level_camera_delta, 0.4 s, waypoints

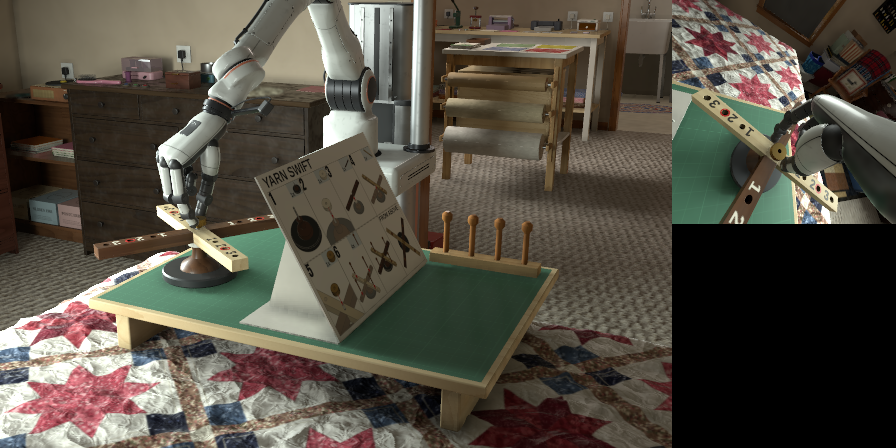R -274 446 1474, 3 100 3, -78 4 -63, 6, tips 1 47 177, 43 86 178, 9 63 99, -14 59 88, -31 57 80. Base. Camera 1348, 0 30 95, 100 0 0

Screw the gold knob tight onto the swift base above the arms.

R500500500500500500494t513510499i492488497m500500500r500500500l500500500 B500500500
